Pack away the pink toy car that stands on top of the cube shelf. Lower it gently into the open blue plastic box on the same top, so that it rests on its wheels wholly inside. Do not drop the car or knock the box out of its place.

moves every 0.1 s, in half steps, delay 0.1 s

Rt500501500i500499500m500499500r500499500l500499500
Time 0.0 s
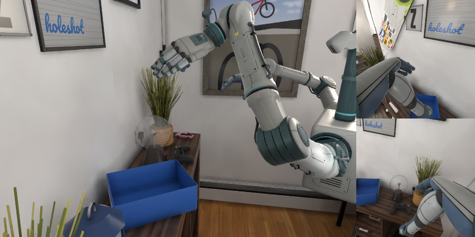C519 R567565526459582459409468526093t515490622i521603619m504605623r487605619l472601598e691564550 L495522419448575541570509571093t515510622i521397619m504395623r487394619l472398598e556557366

R495508507500504500500t500505500i500496501m500495500r500495500l500497502
R486520517498510498500
R473534529496516496500t500505500m500495500r500495500
R462548542495524494500t500503500m500497500l500498501
R456554546495532492500
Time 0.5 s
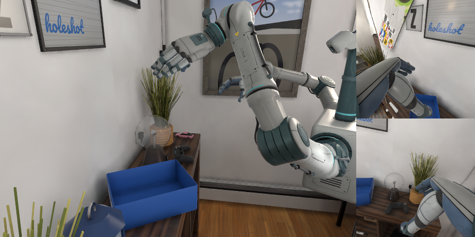C519 R562572533457582462412471538089t515496622i521600620m504599623r488599620l472598600e688563550 L495522419448575541570509571093t515510622i521397619m504395623r487394619l472398598e556557366

R456556546493534493500i500503499
R458554546493534495500t500508501i500499500m500498500
R460550546495534494500t500501500i500499501m500499500
R460548544495536492500t500499500
R460546542493536493500i500498501
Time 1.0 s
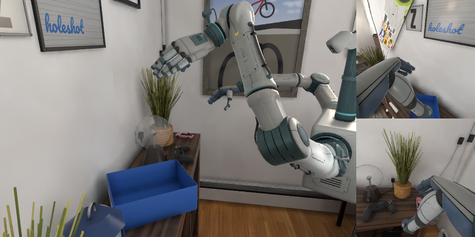C519 R550587546452583472427480566084t515499622i521599620m504598623r488599620l472597601e679558549 L495522419448575541570509571093t515510622i521397619m504395623r487394619l472398598e556557366

R462546540493536493500
R462544540495534492500
R462544540495534494500
R463544538493536495500
R463544538493536493500
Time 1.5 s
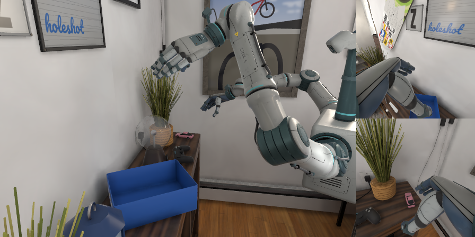C519 R539601558449585483455490589086t515497622i521598621m504598623r488599620l472597601e663554547 L495522419448575541570509571093t515510622i521397619m504395623r487394619l472398598e556557366

R463542538495534492500
R463542536495534492500
R465542535493534493500
R465542535493534493500
R465542535495534492500
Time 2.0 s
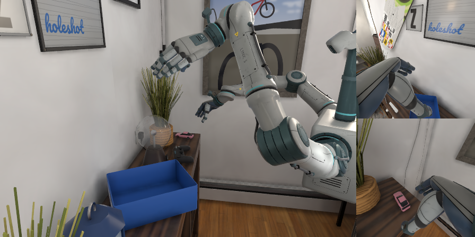C519 R529612569452588494485498599086t515497622i521598621m504598623r488599620l472597601e644556541 L495522419448575541570509571093t515510622i521397619m504395623r487394619l472398598e556557366

R467544531495534494500
R467544529493534495500
R470540525495530494500
R476536518497522494500
R483534514498514496500
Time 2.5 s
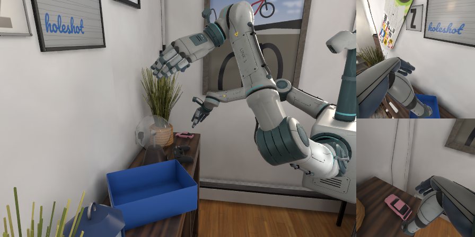C519 R521624576457590502511503599086t515497622i521598621m504598623r488599620l472597601e625567533 L495522419448575541570509571093t515510622i521397619m504395623r487394619l472398598e556557366

R487532509
R491522507
R496510502
hold
R500498500
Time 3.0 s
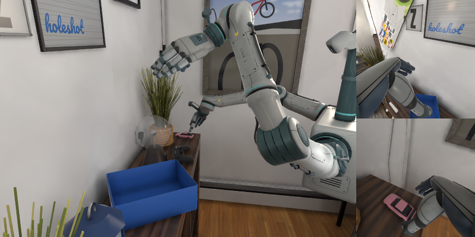C519 R520628577457590502512503599086t515497622i521598621m504598623r488599620l472597601e622571531 L495522419448575541570509571093t515510622i521397619m504395623r487394619l472398598e556557366

hold
Ri500499500m500499500l500502499
R498504498t500511500i500489502m500488500r500489500l500494503
R496510496502500502500
R492520497504500502500t500510500m500488500r500489500l501493503
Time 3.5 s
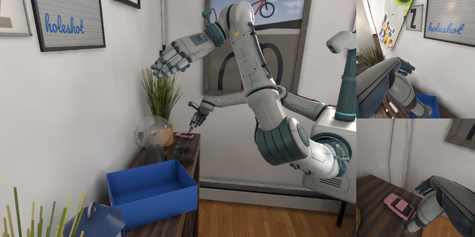C519 R519629577456590503512503599070t515504622i521590622m504589623r488591620l472594603e621572531 L495522419448575541570509571093t515510622i521397619m504395623r487394619l472398598e556557366

R490530497504500500500t500508500i500485501m500488500r500490500l501490503
R488536499504500500500t500507500i500486500m500488500r500489500l501490503
R488534499t500506500m500488500r500489500
R492528499t500506500i500493500m500489500r500488500l500494502
R496520500t500506500i500495500m500495500r500489500l500492502
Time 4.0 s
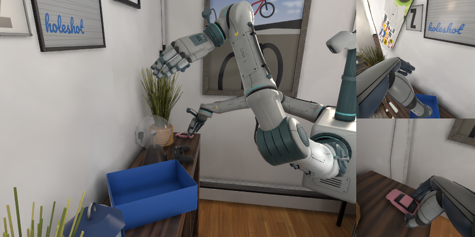C519 R516637577456590505512500599044t515514622i521574623m504572623r488575620l473582606e618578529 L495522419448575541570509571093t515510622i521397619m504395623r487394619l472398598e556557366

R498510500t500507500i500495500m500496500r500494500l500491501
R498504500t500498499i500498499m500499499r500493500l500487501
Rt500506498i500494499m500496499
Rt501514496i500491498m500494498
Rt501519496i499490499
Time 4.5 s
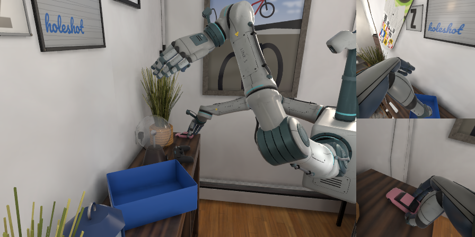C519 R516638577456590505512500599039t516516622i521570623m504569623r488566620l472567608e617579528 L495522419448575541570509571093t515510622i521397619m504395623r487394619l472398598e556557366

Rr500497499
Rt501519496i499488498m500492498r500495498l500497500
Rt500520495i500486497m500491498l500496500
hold
Ri500488498r501497499
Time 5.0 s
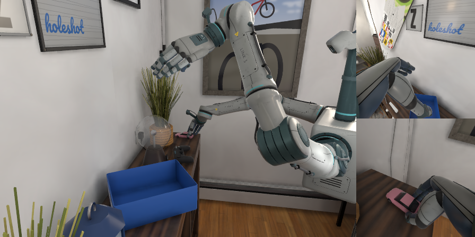C519 R516638577456590505512500599037t516516622i521569623m504568623r487564619l472563608e617579528 L495522419448575541570509571093t515510622i521397619m504395623r487394619l472398598e556557366

Lt500499500i500501500m500501500r500501500l500501500
R502490498 L503508506498502500500t500495500i500504501m500505500r500505500l500503502
R504474498 L507520515498508500500
R509460493500494500500 L515538529494516501500t500495500i500503501m500505500r500505500
R520456482500482500500 L522554540492522499500t500497500m500503500r500503500l500502501
R529458471500472502500 L525562548490526499500l500502501
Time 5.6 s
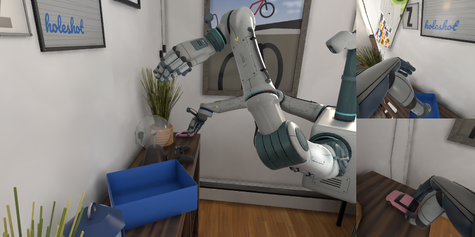C519 R517632575456590504509500600036t516517622i521568623m503568623r488565619l472563608e622571532 L497528423452576543575512565089t515505622i521400620m504400623r488400620l472401600e555562364

R535464465500466500500 L527564550490530499500i500497499
R534468457500464500500 L525562550488532499500t500492501i500500501m500502500
R531470451498464500500 L523560548488532499500t500499500m500501500
R529472445498464500500 L522560546488532499500t500501500
R525474443500464500500 L522556544490532499500t500503500i500499500
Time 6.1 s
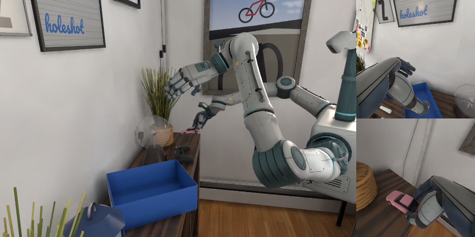C519 R526623563457590490477500597036t516517622i521568623m503568623r488565619l472563608e640560541 L504546437465582546590517539083t515500622i521400620m504402623r488401620l472403601e554571360

R522476440500464500500r500498500 L520554544490532499500t500502500i500502501
R520478438498464500500 L520554542488532499500
R516480432498464500500 L520554544488532499500
R511480429500464498500t499520496r500496499 L520552544488532499500
R509480425500464498500 L520550540488532501500
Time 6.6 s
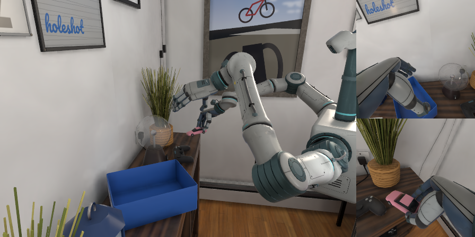C519 R532617545463590476445500584036t515517622i521568623m503568623r488565620l472563608e650557544 L511561450479587544598520508085t515503622i521403621m504402623r488401620l472403601e554576358

R507482423498464500500 L520552540490532501500
R502482417498464500500 L518552542490530499500
R498482414500464500500 L518550540488530499500
R493482408500464500500 L518550540488532499500
R491484404498466500500 L518550538488532499500
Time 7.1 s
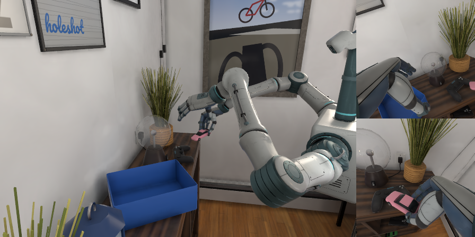C519 R533612522473590465420500561036t514516622i521567623m503568623r487565620l472563608e650556544 L516575461491592538595519477085t515503622i521403621m504402623r488401620l472403601e553578359

R489484401498466500500t501521495m501492497 L518550538490532499500
R487484401500468500500 L516552537490530499500
R485486407500472500500 L513548531490526501500
R486488415498478500500 L510542525492520501500
R488490435498486500500 L508536519496512500500
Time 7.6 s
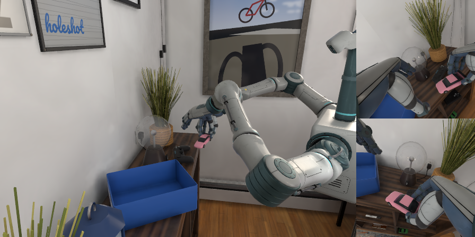C519 R530608493485590459406500533036t514516622i521567623m504568623r487565620l472563608e640557539 L521590471501596529584515448085t515503622i521403621m504402623r488401620l472403601e551579362

R492492457 L503532514e494512505
R496496478 L503522508
R499498492 L502510502
hold
L500500500
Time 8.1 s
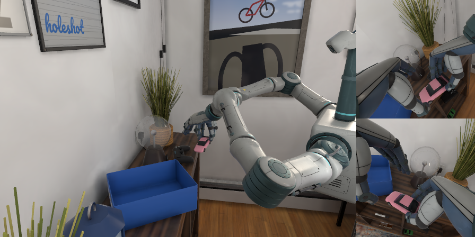C519 R528607487487590458405500531036t514516622i521567623m504568623r487565620l472563608e637556537 L522595473501596528583515446085t515503622i521403621m504402623r488401620l472403601e550580362

Li500501500m500501500r500501500l500499499
L500506500502498498500t500490500i500511502m500512500r500511500l500507503
L500514500506494495500r500511500l500506503
L502528500507492493500t500490500m500512500r500511500l500504502
L502540502509492493500t500491500i500515501m500512500r500511500l501507502
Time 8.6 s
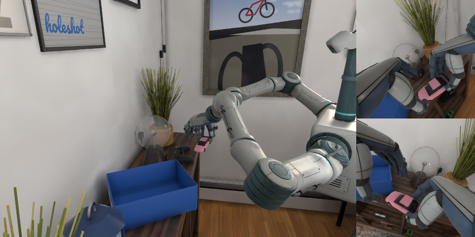C519 R529607487486590458405500531036t514516622i521567623m504568623r487565620l472563608e638556537 L522598473503595532586514450065t515494622i521413623m504414623r488412620l472409603e551582361

L503546506509492493500t500493500i500513500m500512500r500511500l501509503
L503546508506494495500t500494500m500512500r500511500l500509503
Rt502521495 L503536508t500494500m500511500r500512500l500507502
L501526506t500494500i500506500m500505500r500506500l500510502
L500512504t500493499i500505500m500504500r500506500l500511501
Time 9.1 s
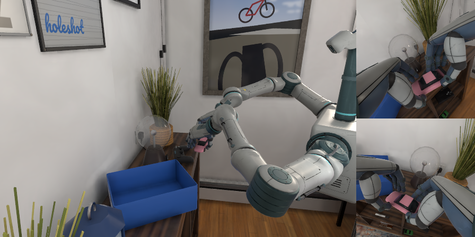C519 R529607487486590458405500531036t515516622i521567623m504568623r487565620l472563608e638556537 L523609475505593536588513454040t515484623i521427623m504430623r488429620l472420607e551584360

L502506500t500492499i500505500r500503500l500508501
Lt500499499i500501500r500506500l500509500
Lt501493498i500505499m500505498
Lt501486496i500510498m500507497
Lt501484496
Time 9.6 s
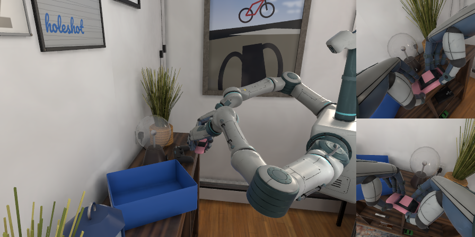C519 R529607487486590458405500531036t515517622i521567623m504567623r487565620l472563608e638556537 L523610475505593536588513454034t515481621i521431623m504431623r488435620l472433608e551584360

Lt501481496i499512498m500510498r500504500l500504500
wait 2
Lt501481495
Lt501482496
Lt500491498i500505499m500504499
L500498500t500501500i500499500m500499500
Lt500502500i500497500m500497500r500497500l500497500
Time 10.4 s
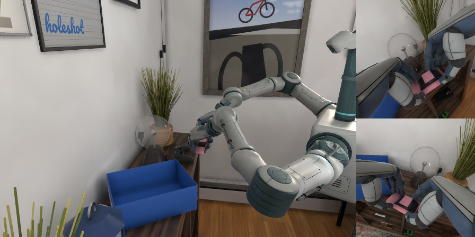C519 R529607487486590458405500531036t515517622i521567623m504567623r487565620l472563608e638556537 L523609475505593536588513454036t515482622i521431623m503431624r488439620l472437608e551584360

Lt500504500i500496500m500496500r500495500l500495500
L500502502502498498500t500510500i500486500m500485499r500486500l500484499
L502506504501498494500r500480500
L503508506501498492500t500504500l500487499
L503510510503496490500t500499500m501497500
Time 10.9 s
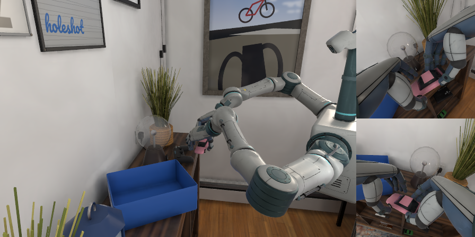C519 R529607487486590458405500531036t515517622i521567623m504567623r487565620l472563608e638556537 L523610476508593537589510455059t515491622i521417623m503417623r488419620l472421607e551584360

L505508508503496492500l500495499
Ll500496499
hold
hold
Rt500521495i499491498m501492497 L498502502504504496500t500493500i500505500m500507500r500506500l500507502
L496504502505506491500t500488500i500510500m500512500r500511500l500511502
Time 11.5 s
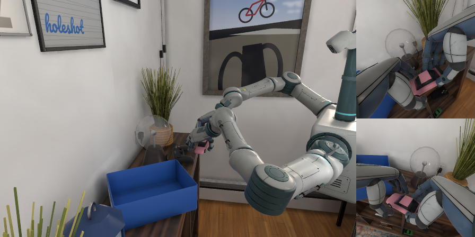C519 R529607487486590458405500531036t515517622i521567623m504567623r487565620l472563608e638556537 L524611477511592539590507457057t515488622i521416623m504416623r488416620l472415606e550584361

L496502500503504492500i500510500m500513500r500512500l500512502
L498500500t500504500i500509500m500506500r500511500
Li500507500l500505500
Lt500499499i500503500m500502499r500502499l500505500
Lt501488498i500506499m500505499r500504499l500502500
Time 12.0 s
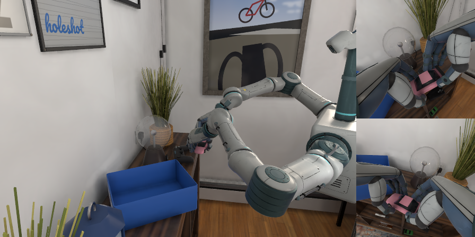C519 R529607487486590458405500531035t515517622i521566623m505567623r487565620l472563608e638556537 L523612477516590540589504455043t515487622i521430623m504428623r488431620l472429608e551585360

Lt501479496i500510498m500507498r500504499l500503500
Li500511497m500507498r500504499
Lt501479495i500513497m500508498r500504499l500505500
hold
Li500512498
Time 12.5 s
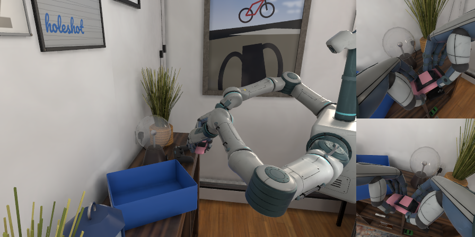C519 R529607487486590458405500531035t515517622i521566623m505567623r487565620l472563608e638556537 L523612477516590540589504455038t516484622i521431623m504431623r487431619l472434608e551585360

Rt500516497i500494499m500494498r501497499 Lt501479495
Rt500505499i500498499m500498499r500499500
R500498502t500499500i500501500m500501500r500501500l500501500
Rt500497500i500503500m500503500r500503500l500504500
R500498500t500495500i500505500m500505500r500504500l500506500
R500496500t500484500i500520500m500520500r500518500l499523497
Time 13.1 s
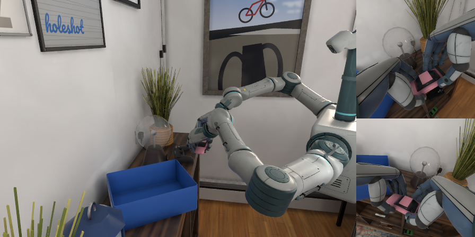C519 R529607487486590458405500531040t515514622i521569623m505570623r487567620l472565608e638556537 L523612477516590540589504455038t516484622i521431623m504431623r487432619l472436608e551585360

R502494502t500479500i500528498m500528500r500533500l499528495
R505484508t500484499i500525497l498525494
R507472515t500493499m499515499l501514495 L500500498
R516464525l501508496 L491496485
R531462531i500502500l501504498 L479490470500498500500
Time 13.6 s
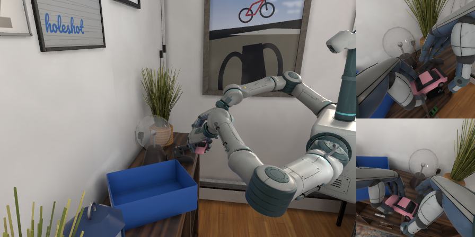C519 R530601490486590458405500531090t515495622i521598620m504600623r487600620l472596601e641555539 L523612476516590540589504455038t516484622i521431623m504431623r487432619l472436608e551585359

R552466539 L465480453498488502500
R569472546 L456474442494476505500
R571476547 L450470436492470505500
R564480544 L446472437492468505500
R547486532 L442476435492466503500
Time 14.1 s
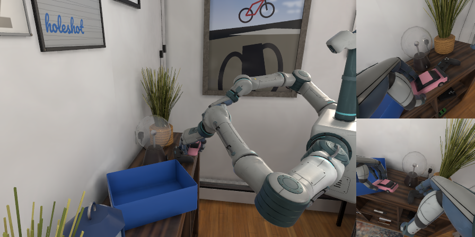C519 R545594501486590458405499531090t515495622i521599620m504600623r487601620l472598600e659555546 L512606462506592539596506471037t516484622i521431623m504431623r487432619l472436608e556587354

R530490521 L437480434490466503500
R515494511 L435486434490468503500
L436492436490466503500
L434498436490466501500t499478495
L434504438490468501500
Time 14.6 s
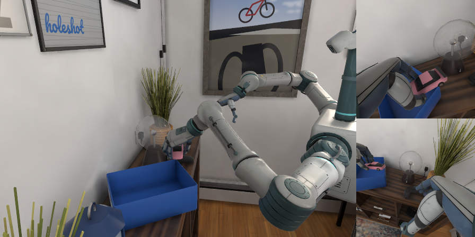C519 R551592505486590458405500531090t515495622i521599620m504600623r487601620l472598600e664556548 L494602444493595531600507502037t516484622i521431623m504431623r487432619l472436608e556587353

L436512438490468501500
L438520442490466501500
L445528451490468501500
L456532462492472501500
L471532475494482501500
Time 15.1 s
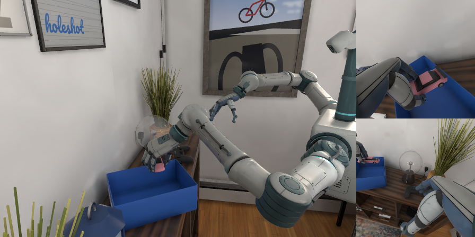C519 R551592505486590458405500531090t515495622i521599620m504600623r487601620l472598600e664556548 L477607429486597520595508531037t515484622i521432623m504431623r487432619l472436608e554586355

L485528487498494500500
L493516495
L500506498
hold
hold
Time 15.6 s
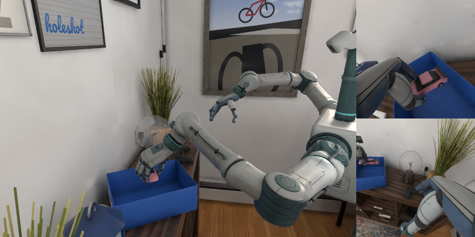C519 R551592505486590458405500531090t515495622i521599620m504600623r487601620l472598600e664556548 L474612426485597518593508536037t515484622i521432623m504431623r487432619l472436608e555587355

L498516504
L495534509
L495552513
L495562511
L497566508
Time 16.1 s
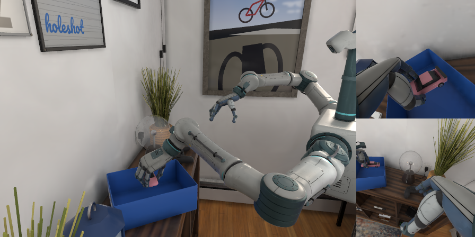C519 R551592505486590458405500531090t515495622i521599620m504600623r487601620l472598600e664556548 L473621428485597518593508536037t515484622i521432623m504431623r487432619l472436608e554588356

L498568504
L498560502
L500544500
L500528500
L500516500t501478495i499512498r501503500
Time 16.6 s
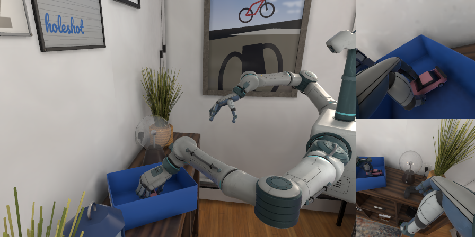C519 R551592505486590458405500531090t515495622i521599620m504600623r487601620l472598600e664556548 L472637429485597518593508536037t515484622i521432623m504431623r487432619l472436608e553589356

L500512500
L500510500
L500506500
hold
hold
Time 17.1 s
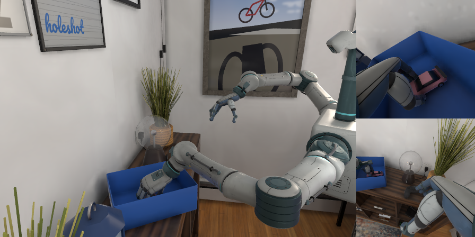C519 R551592505486590458405500531090t515495622i521599620m504600623r487601620l472598600e664556548 L472639429484597518593509536038t515484622i520432623m504431623r488432620l472436608e553589356

Lt501483496i500509498m500506498
L500504500t500494499i500503499m500502499r500501500
Lt500501500i500499500m500499500r500499500l500499500
Lt500503500i500497500m500496500r500496500l500496500
L500502500t500505500i500495500m500495500r500495500l500494500
L500498500t500516500i500479499m500482500r500483500l500481498
L500482500t500529498i500470496m500474500r500476501l498472494
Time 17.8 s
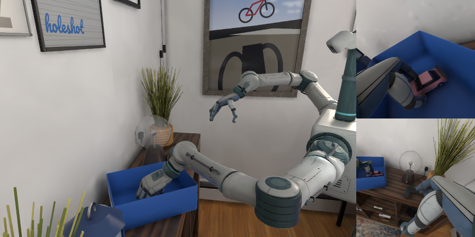C519 R551592505486590458405500531090t515495622i521599620m504600623r487601620l472598600e664556548 L472639429484597518593508536045t515487622i521427623m504427623r488427620l472431608e553589356

L502464500t500529497i500472496m500477501r500472500l499475493
L504440502t500514498m500481499l501484494
L507422505t500500501i501494498m500489499r500491499l501492496
L519412510r500495499l500494497
L533414511t500496501
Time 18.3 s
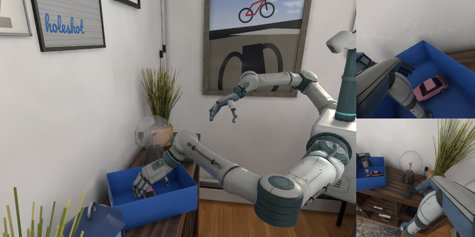C519 R551592505486590458405500531090t515495622i521599620m504600623r487601620l472598600e664556548 L474624429484597518593508536093t515513621i521397619m504396623r488397620l472402600e554587356

L551422507
L566432500
L577440487
L580448476
L574454473
